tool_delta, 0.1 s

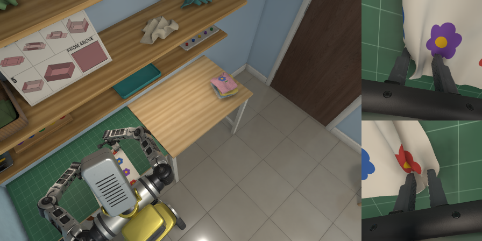R -506 1528 658, 0 100 0, -67 0 74, 19. L -662 1528 447, 0 100 0, 68 0 -74, 33. Base. Camera 2303, -2 86 50, 100 3 0

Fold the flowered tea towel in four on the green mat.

R501504502500500500511 L500491503500500500512 B500500500
